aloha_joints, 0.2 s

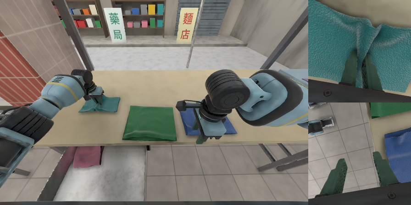R joints 107 43 -74 128 90 -102 -5, 384 -161 961, 0 0 -100, 100 -1 0, 46. L joints 96 27 -58 39 61 -85 9, 682 364 827, 8 -1 -100, -3 100 -2, 10. Torso joints 409. Base. Head 0 45. Camera 194 0 1317, 71 0 -71, 0 -100 0
[1.683, 0.464, -1.004, 0.677, 1.069, -1.491, 0.157, 0.10, 1.868, 0.748, -1.287, 2.238, 1.577, -1.777, -0.090, 0.41, 0.409, 0.000, 0.000, 0.000, -0.001, 0.785]

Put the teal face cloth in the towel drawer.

[1.699, 0.497, -0.991, 0.749, 1.073, -1.548, 0.187, 0.05, 1.867, 0.749, -1.287, 2.238, 1.577, -1.777, -0.090, 0.41, 0.409, 0.000, 0.000, 0.000, -0.003, 0.785]
